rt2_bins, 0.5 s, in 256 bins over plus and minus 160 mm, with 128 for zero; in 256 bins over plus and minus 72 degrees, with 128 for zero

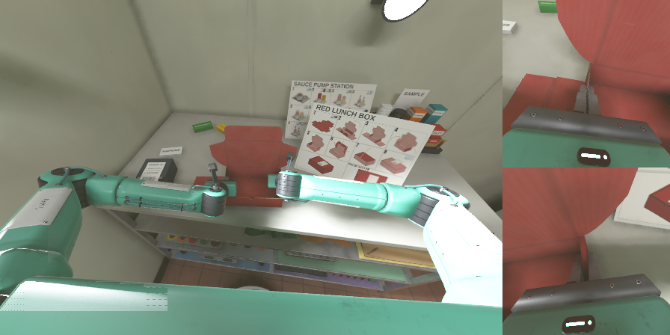R 582 -93 44, 70 0 -72, 2 -100 2, 9. L 563 135 46, 84 3 -54, 3 -100 -1, 2. Base. Head 3 47. Camera 128 3 599, 68 4 -73, 5 -100 0

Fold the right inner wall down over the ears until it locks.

0 128 128 111 128 128 128 239 128 128 128 128 128 128 255 128 128 128 128 128
